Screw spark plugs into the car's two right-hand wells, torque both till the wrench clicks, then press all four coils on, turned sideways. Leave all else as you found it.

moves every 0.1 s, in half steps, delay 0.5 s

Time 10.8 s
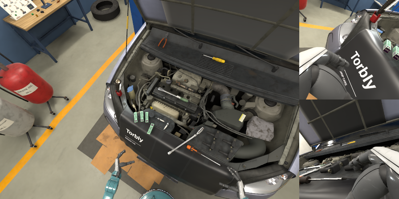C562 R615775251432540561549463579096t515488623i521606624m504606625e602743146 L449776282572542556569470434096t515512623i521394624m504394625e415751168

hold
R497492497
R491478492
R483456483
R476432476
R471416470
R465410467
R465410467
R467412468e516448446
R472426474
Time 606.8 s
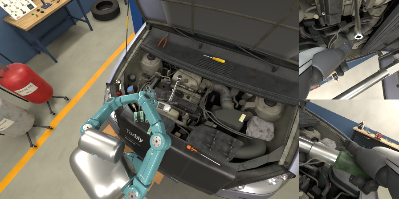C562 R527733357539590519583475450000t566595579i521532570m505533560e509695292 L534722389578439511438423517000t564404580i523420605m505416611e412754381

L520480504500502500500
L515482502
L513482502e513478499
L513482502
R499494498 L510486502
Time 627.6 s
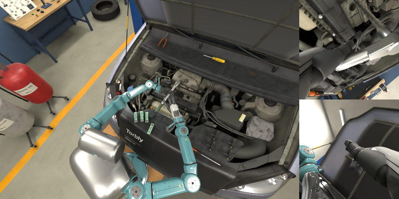C562 R528723366493545589473413542000t564596580i524581605m504584611e549733244 L543735390586465462467406511000t565405580i522459559m505457554e430740377

R470532468535480385500e500506484
R476536470533480389500e500506482
R482536470530480391500e500504484
R489540472527480397500e500504484
R497538476525480404500e501502486
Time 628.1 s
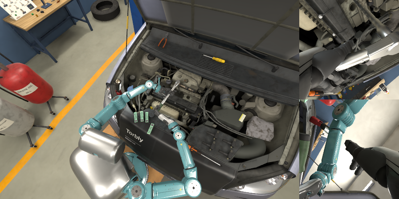C562 R517726357509506599402486510000t564596580i524581605m504584611e549734239 L543734390586465462467406511000t565405580i522459559m505457554e430740377

R503534479520482411500e501502486
R510532481517482416500e499502487
R511528482514484424500e499500487 Lm501497499
R512524484513486433500e499502490
R515520487510488441500e501502492
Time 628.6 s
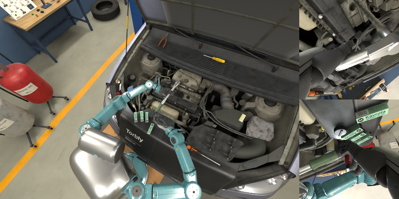C562 R511735349481480596433574503000t564596580i524581605m504584611e549736234 L543734390586465462467406511000t565405580i522459559m505457554e430740377

R516516488508490448500e499500493
R513512491506492458500e499500496
R510510494504494465500e500500494
R509508495502496475500e500502497
R507504496501498483500
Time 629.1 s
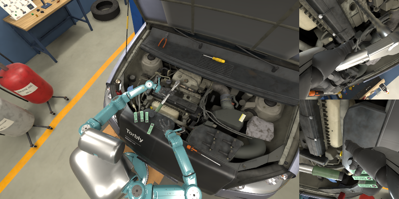C562 R512743344455489589497599511000t564596580i524581605m504584611e549737231 L543735390586465462467406511000t565405580i522459559m505457554e430740377

hold
hold
hold
R494502511
R486506526
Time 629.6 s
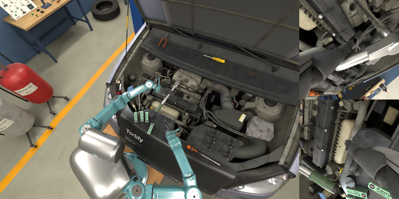C562 R515746342448502585528595515000t564596580i524581605m504584611e549737229 L543735390586465462467406511000t565405580i522459559m505457554e430740377

R474514546502498499500
R469518562
R464520568
R466520567
R472516553
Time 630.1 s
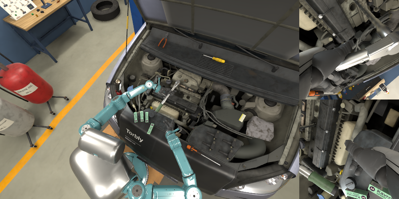C562 R515747343448503585530594516000t564596580i524581605m504584611e549737230 L543734390586465462467406511000t565405580i522459559m505457554e430740377

R481510536
R490504516
hold
hold
hold
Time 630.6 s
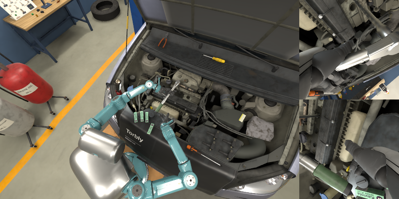C562 R507752360447502585530594516000t564596580i524581605m504584611e547741247 L543735390586465462467406511000t565405580i522459559m505457554e430740377

hold
hold
R502500499
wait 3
R497500503
R494500508
R489502515499500498500
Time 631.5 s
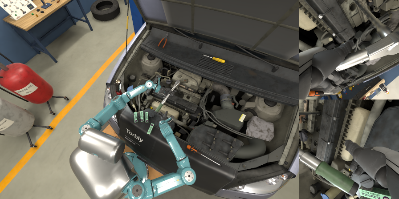C562 R505752363447502585531594516000t564596580i524581605m504584611e545742252 L543735390586465462467406511000t565405580i522459559m505457554e430740377

R486502520499502498500
R484502524499502498500
R483502526497502497500
R484502527
R483500526e491492529
R484498524
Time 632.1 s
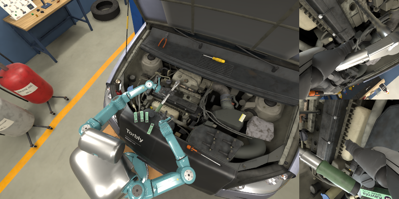C562 R504753365447503585531594516000t564596580i524581605m504584611e545742254 L543735390586465462467406511000t565405580i522459559m505457554e430740377

R484496522
R488498516
R491498511
L502498499
R497498503
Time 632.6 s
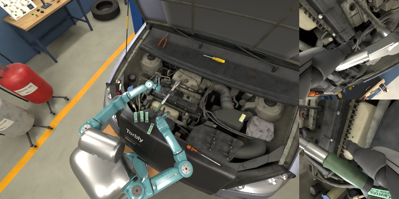C562 R500754371448505585532593514000t564596580i524581605m504584611e542741262 L543735390586465462467406511000t565405580i522459559m505457554e430740377

hold
hold
Ri499487493m500485493
hold
Ri499488492m500486492
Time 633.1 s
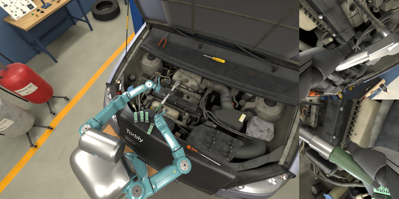C562 R497753375449505586533593514000t564596579i524581605m504584611e540741266 L543734390586466462467406511000t565405580i522459559m505457554e430740377

Ri500490491m500489490
Ri500491491m500490489
Ri500492490m501492489
Ri500494490m501493489
Ri500494490m500493489
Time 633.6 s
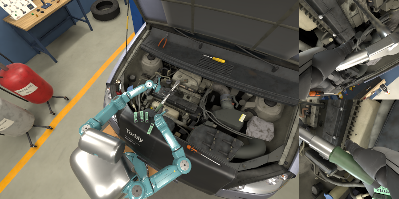C562 R498753375449505586533593514000t564596579i523570600m504573605e540741266 L543734390586466462468406511000t565405580i522459559m505457554e430740377

Ri500501502m500493488
Rm500494488
Ri500500499m500496492
Ri500499498m500500499
Ri500498497m500499498
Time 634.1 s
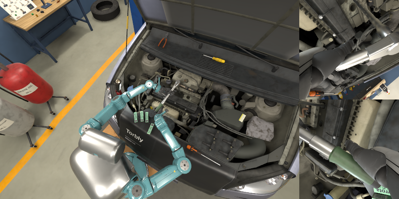C562 R498753375449505586533593514000t564596579i522557586m505558589e540741266 L543734390586466462468406511000t565405580i522459559m505457554e430740377

Ri500498496m500499496
Ri500497495
Ri500497494m500499494
Ri500497494
Rm500499494
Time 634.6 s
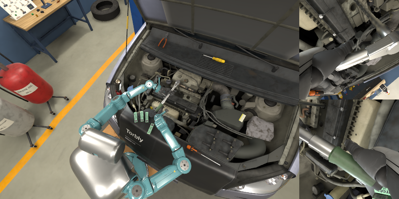C562 R498753375449504586533593514000t565596579i522556585m505551579e540741266 L543734390586466462468406511000t565405580i522459559m505457554e430739377

Ri500497494m500499494
Rm500499494
Rm500499494
Rm500499494
hold
hold
